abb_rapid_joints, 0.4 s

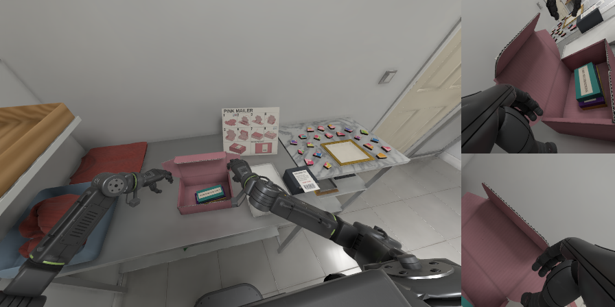R joints 17 39 -45 127 -11 -57 55, 500 -102 1036, 52 13 -84, 82 18 54, 32, tips 13 17 105, 18 62 106, 4 61 105, -10 62 102, -23 64 91. L joints 25 42 -30 100 66 -55 -25, 532 171 982, 13 -14 -98, -62 76 -19, 40, tips 13 -13 104, 17 -65 105, 4 -66 105, -10 -66 102, -23 -68 92. Torso joints 848. Base. Camera 133 -17 1521, 69 -15 -71, -21 -98 0
T_ROB_R: MoveAbsJ [17.0,39.4,-45.0,127.4,-10.8,-57.2,55.1], vmax, fine, tool0;
T_ROB_R: g_MoveTo 31.6;
T_ROB_R: Set_thumb [12.5,17.2,104.7];
T_ROB_R: Set_index [18.1,61.6,105.7];
T_ROB_R: Set_middle [3.7,61.3,105.3];
T_ROB_R: Set_ring [-10.4,62.1,102.1];
T_ROB_R: Set_little [-22.9,63.8,91.3];
T_ROB_L: MoveAbsJ [25.2,41.9,-30.5,100.5,66.4,-55.3,-25.1], vmax, fine, tool0;
T_ROB_L: g_MoveTo 40.1;
T_ROB_L: Set_thumb [12.7,-12.9,104.4];
T_ROB_L: Set_index [17.4,-65.3,105.1];
T_ROB_L: Set_middle [3.6,-65.9,105.1];
T_ROB_L: Set_ring [-10.2,-65.6,101.9];
T_ROB_L: Set_little [-23.4,-67.9,91.8];
Set_torso [848.5];
Set_base [0.0,0.0,0.0];

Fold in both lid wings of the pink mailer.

T_ROB_R: MoveAbsJ [18.5,42.3,-39.6,125.5,3.4,-58.9,57.5], vmax, fine, tool0;
T_ROB_R: Set_thumb [12.5,17.1,104.7];
T_ROB_R: Set_ring [-10.4,61.2,102.0];
T_ROB_R: Set_little [-22.8,63.9,91.2];
T_ROB_L: MoveAbsJ [22.8,42.8,-24.8,102.1,64.1,-56.2,-5.4], vmax, fine, tool0;
T_ROB_L: g_MoveTo 39.6;
T_ROB_L: Set_index [17.4,-65.5,105.1];
T_ROB_L: Set_middle [3.6,-66.4,105.3];
T_ROB_L: Set_ring [-10.2,-64.8,102.1];
Set_base [0.1,0.0,0.0];
